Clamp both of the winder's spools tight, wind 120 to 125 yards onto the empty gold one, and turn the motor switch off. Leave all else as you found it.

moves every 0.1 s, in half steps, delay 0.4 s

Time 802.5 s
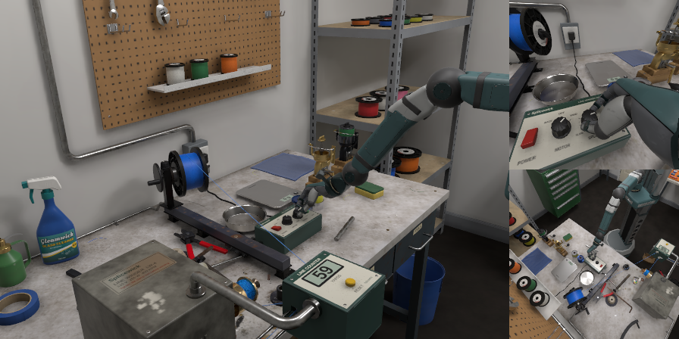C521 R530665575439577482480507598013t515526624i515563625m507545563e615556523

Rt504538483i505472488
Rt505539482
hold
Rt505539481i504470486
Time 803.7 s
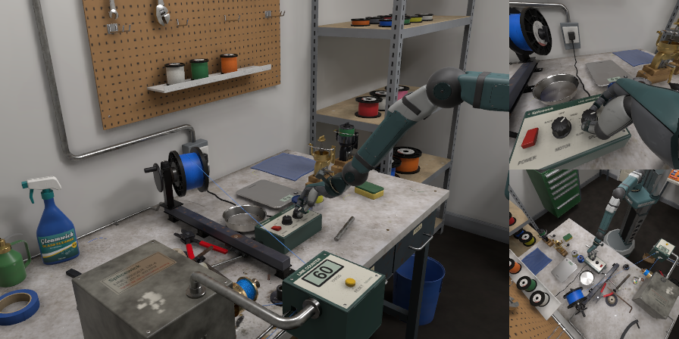C521 R530664575439577482480507598013t515527624i516564625m507545563e615556523

hold
Rt507539482i506470487
hold
Rt507538482i506471487
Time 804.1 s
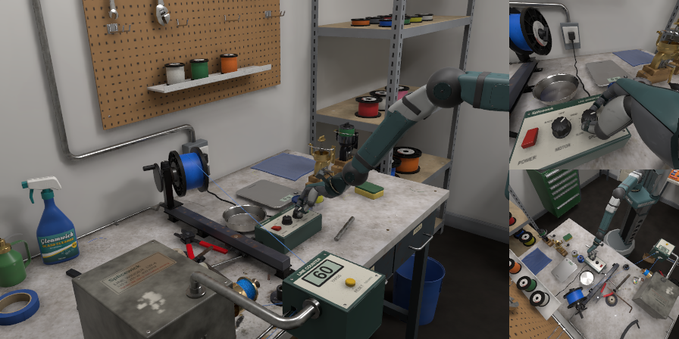C521 R530664575439577482480507598013t514527624i516564625m507545563e615556523

Rt507537483i506472488
hold
hold
hold
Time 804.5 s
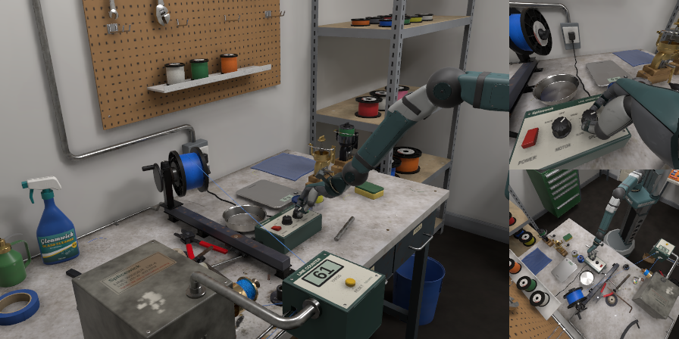C521 R530664575439577482480507598013t514527624i515564625m507545563e615556523

hold
hold
hold
hold
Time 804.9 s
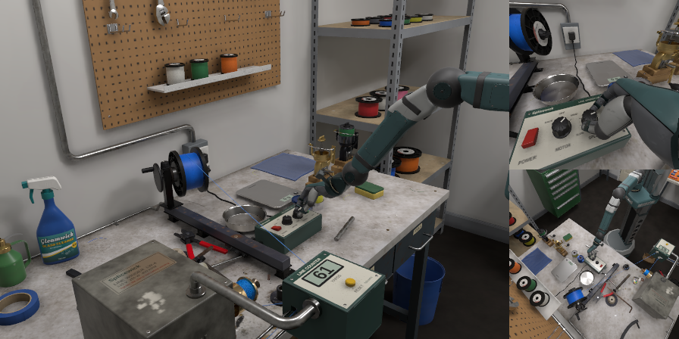C521 R530664575439577482480507598013t514527624i515564625m507545563e615556523

hold
hold
hold
hold
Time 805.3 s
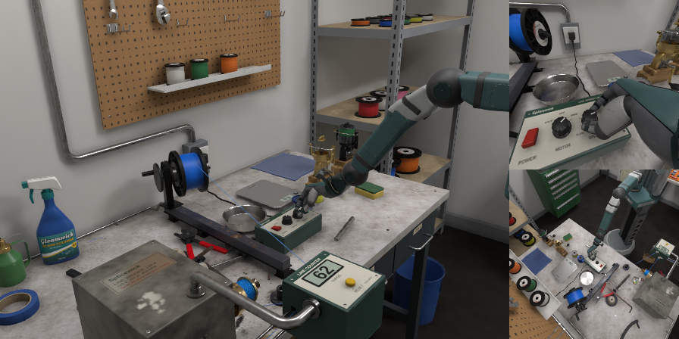C521 R530664575439577482480507598013t514527624i515564625m507545563e615556523

hold
hold
hold
hold
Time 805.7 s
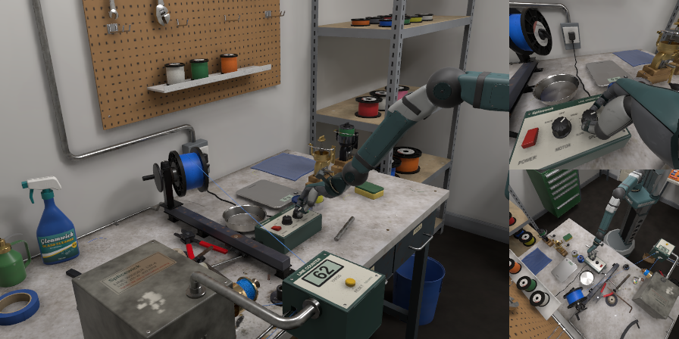C521 R530664575439577482480507598013t514527624i515564625m507545563e615556523

hold
hold
hold
hold
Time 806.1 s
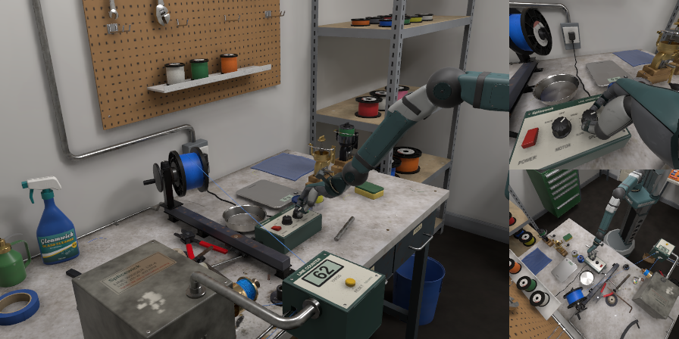C521 R530664575439577482480507598013t514527624i515564625m507545563e615556523

hold
hold
hold
hold
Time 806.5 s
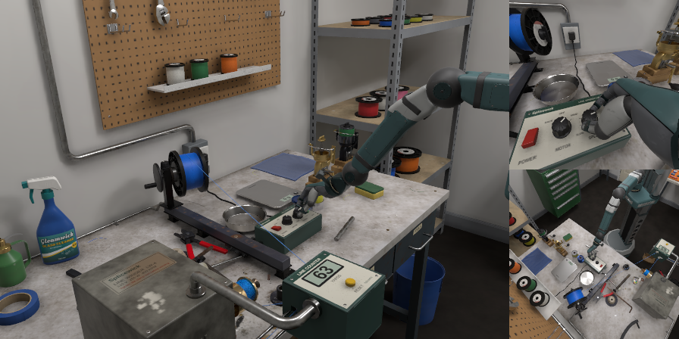C521 R530664575439577482480507598013t514527624i515564625m507545563e615556523

hold
hold
hold
hold
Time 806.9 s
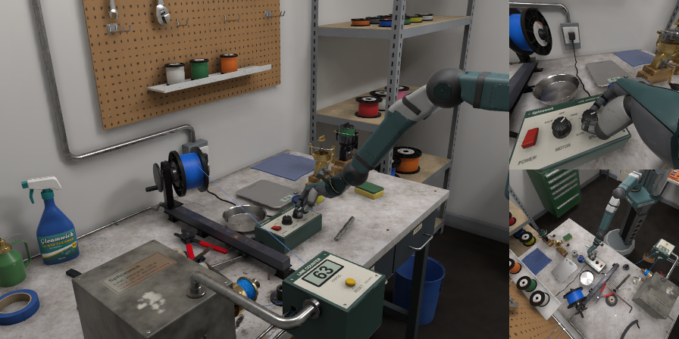C521 R530664575439577482480507598013t514527624i515564625m507545563e615556523

hold
hold
hold
hold
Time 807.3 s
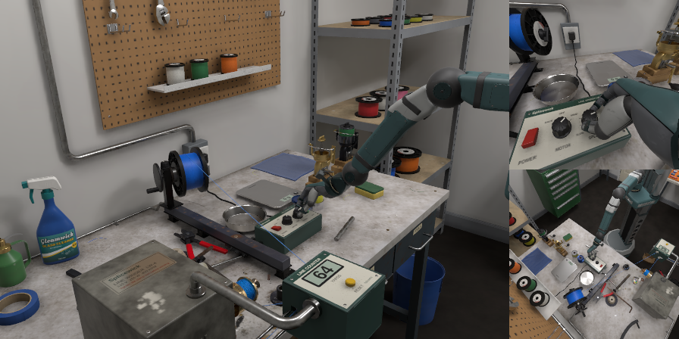C521 R530664575439577482480507598013t514527624i515564625m507545563e615556523

hold
Rt508537484i505473489
hold
hold
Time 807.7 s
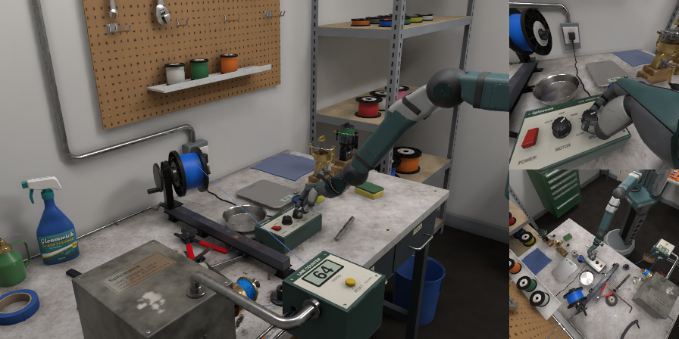C521 R530664575439577482480507598013t514527624i515564625m507545563e615556523

hold
Rt507538482i504471487
Rt507539481i504470486
hold
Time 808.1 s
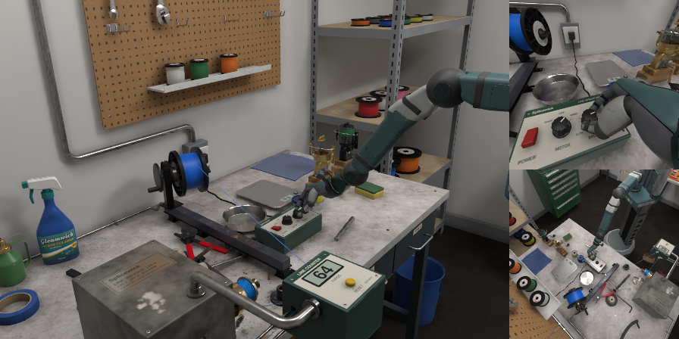C521 R530665575439577482480507598013t515527624i516564625m507545563e615556523

Rt508540480i505469485
hold
hold
Rt508541480i505468485
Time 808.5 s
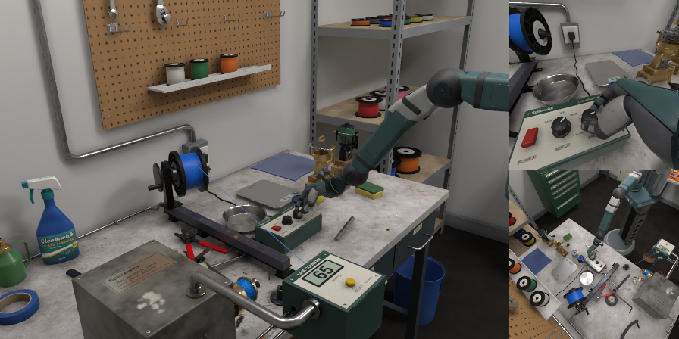C521 R530665575439577482480507598013t515527624i516564625m507545563e615556523

hold
hold
hold
hold
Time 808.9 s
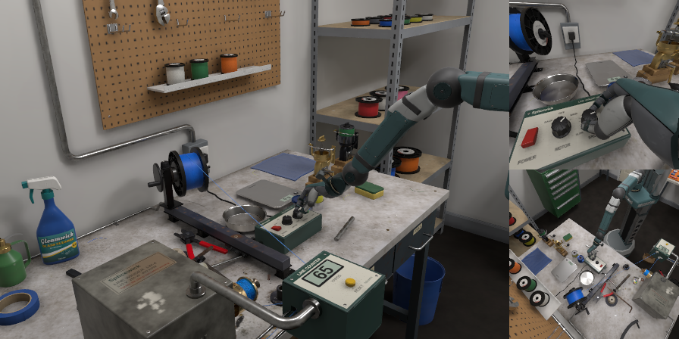C521 R530665575439577482480507598013t515527624i516564625m507545563e615556523

hold
Rt508540481i505469486
hold
hold
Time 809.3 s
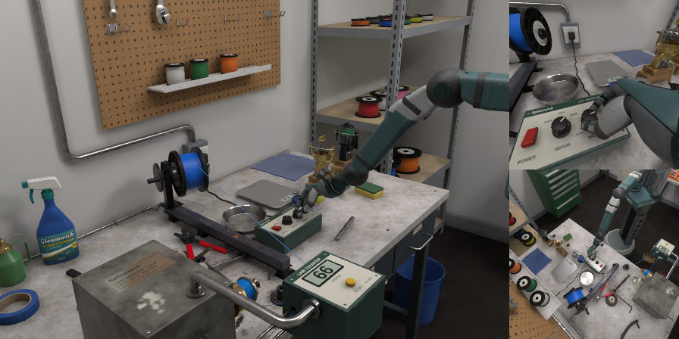C521 R530665575439577482480507598013t516527624i516564625m507545563e615556523

hold
Rt508539482i505471487
hold
Rt508538483i505471488
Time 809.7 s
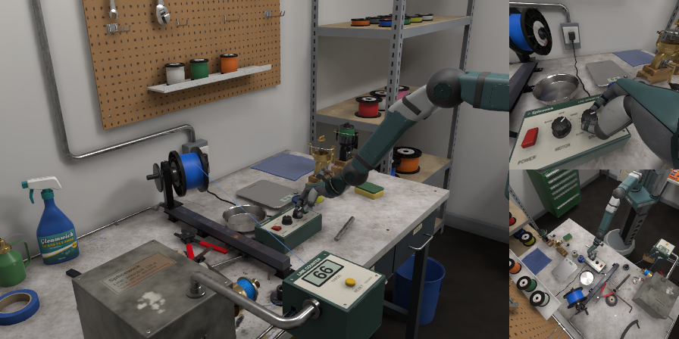C521 R530664575439577482480507598013t515527624i515564625m507545563e615556523

Rt508539481i504469486
Rt508541479i505467484
Rt508540480i506469486
Rt509539481i506470486
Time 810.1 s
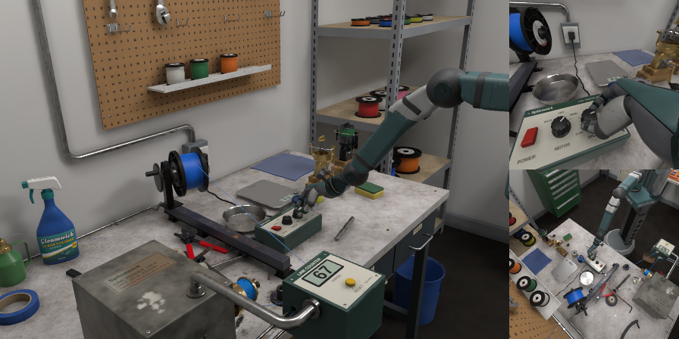C521 R530665575439577482480507598013t516527624i518564625m507545563e615556523

Rt509539482i506471487
hold
Rt508538482
hold
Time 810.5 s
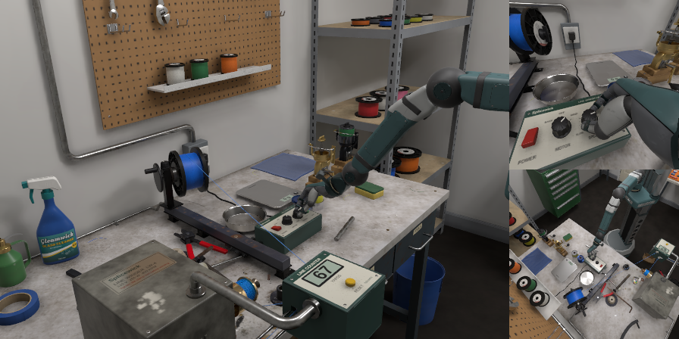C521 R530665575439577482480507598013t515527624i515564625m507545563e615556523

Rt508537483i505472488
hold
hold
Rt508538482i504470486
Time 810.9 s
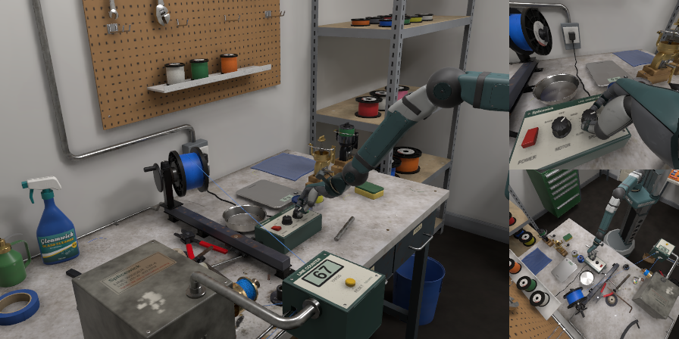C521 R530664575439577482480507598013t515527624i515564625m507545563e615556523

Rt508541480i504468484
hold
hold
hold
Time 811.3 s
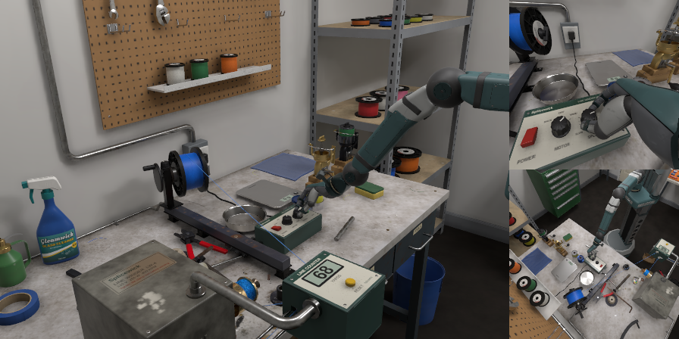C521 R530665575439577482480507598013t516527624i518564625m507545563e615556523

Rt509540480i506469486
hold
hold
Rt509539481i506470486
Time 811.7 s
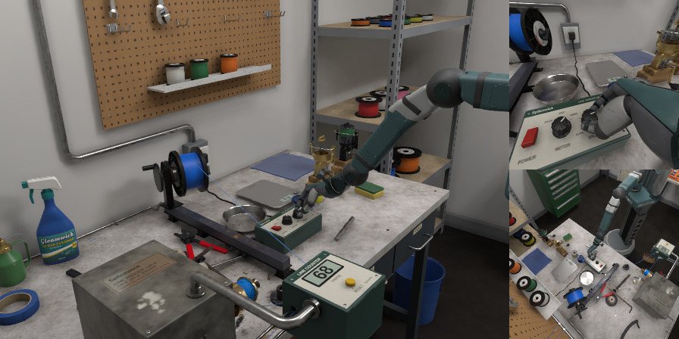C521 R530665575439577482480507598013t515527624i515564625m507545563e615556523

hold
Rt508539482i505471487
hold
hold
